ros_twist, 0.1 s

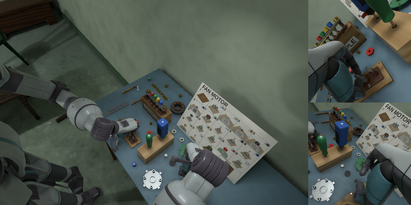R 534 -360 200, -30 7 -95, 77 61 -20, 8, tips 24 38 133, 26 78 136, 9 54 92. L 454 -18 44, 5 23 -97, -100 -6 -6, 0, tips 24 -42 133, 28 -69 136, 9 -54 87. Base. Camera 286 -554 999, 32 53 -79, 84 -55 -2

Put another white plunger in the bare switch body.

right_twist: {linear: {x: 0.000, y: 0.000, z: 0.000}, angular: {x: 0.00, y: 0.00, z: 0.00}}
right_gripper: {position: 0.008}
right_thumb: {thumb_x: 0.000, thumb_y: 0.000, thumb_z: 0.000}
right_index: {index_x: 0.000, index_y: 0.000, index_z: 0.000}
right_middle: {middle_x: 0.000, middle_y: 0.000, middle_z: 0.000}
left_twist: {linear: {x: 0.000, y: 0.000, z: 0.000}, angular: {x: 0.00, y: 0.00, z: 0.00}}
left_gripper: {position: 0.002}
left_thumb: {thumb_x: 0.000, thumb_y: 0.012, thumb_z: 0.000}
left_index: {index_x: 0.000, index_y: 0.000, index_z: 0.000}
left_middle: {middle_x: 0.000, middle_y: 0.000, middle_z: 0.000}
cmd_vel: {linear: {x: 0.000, y: 0.000}, angular: {z: 0.00}}
